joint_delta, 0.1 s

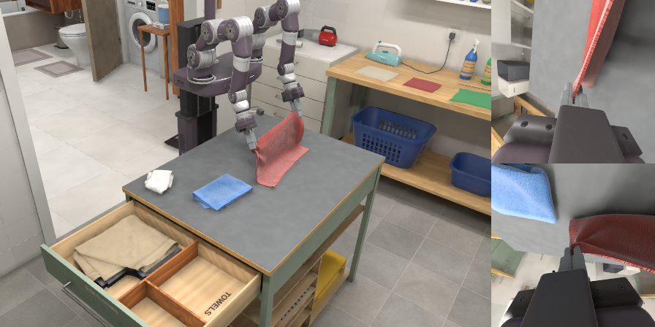R joints 12 37 25 125 -1 -37 153, 423 -263 1000, 50 -10 -86, -21 95 -23, 5. L joints -16 37 15 131 1 -34 -73, 427 82 1030, 50 -14 -86, -87 -6 -50, 7. Torso joints 872. Base. Camera 1362 -1584 1911, -51 69 -52, 79 61 4

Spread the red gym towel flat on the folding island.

R505531531499509458496502 L494533532502488455515493
